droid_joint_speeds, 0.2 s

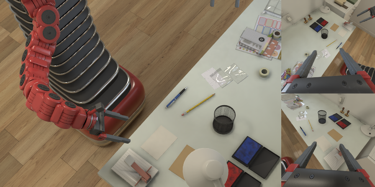R joints 15 11 26 20 92 -30 122, 638 -298 206, 55 53 -64, 71 -70 4, 80. L joints 79 29 -34 9 37 -35 139, 664 252 384, 32 -55 -77, -74 -66 16, 80. Torso joints 702. Camera 1178 -673 1530, -38 34 -86, 76 64 -9

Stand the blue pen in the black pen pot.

[-0.03, -0.01, 0.01, -0.01, 0.00, 0.01, -0.05, 0.00, 0.03, -0.01, -0.02, -0.01, -0.05, 0.01, -0.04, 0.00, -0.099]
